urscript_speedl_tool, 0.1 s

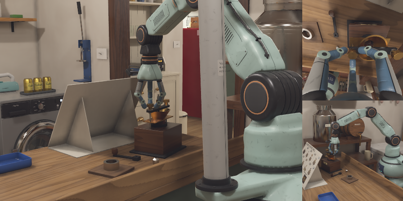R -4 267 1501, 1 100 1, 86 -1 51, 32, tips 0 -24 147, 21 12 146, -20 12 146. Base. Camera 457, 0 17 99, 100 1 0

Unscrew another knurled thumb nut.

speedl(in_tool([0.000, 0.000, 0.000, 0.03, -0.02, 1.95]), a=5)
rq_move(198)
set_thumb([0.000, 0.000, 0.000])
set_index([0.000, 0.000, 0.000])
set_middle([0.000, 0.000, 0.000])
set_base([0.000, 0.000, 0.00])
